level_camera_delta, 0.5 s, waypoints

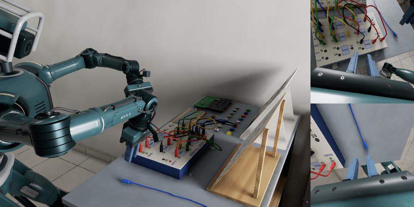R -78 497 816, -23 96 14, -49 1 -87, 22. L -37 453 1090, 33 76 -55, -87 1 -50, 22. Base. Camera 600, 0 36 93, 100 0 0

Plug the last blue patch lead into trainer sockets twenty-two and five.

R509536473516506527500 L501501500500500500500 B500500500
